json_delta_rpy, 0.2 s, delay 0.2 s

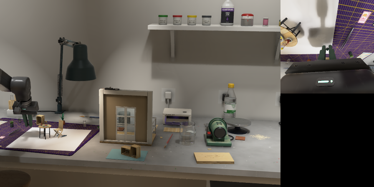R 625 45 52, 36 8 -93, -22 98 0, 10. Base. Camera -1122 -943 624, 95 23 -21, 24 -97 1

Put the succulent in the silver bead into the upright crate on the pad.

{"arm": {"position": {"x": -37.3, "y": -29.5, "z": -1.3}, "rotation": {"roll": 0.2, "pitch": -1.0, "yaw": -1.2}, "grip": 0.07}}
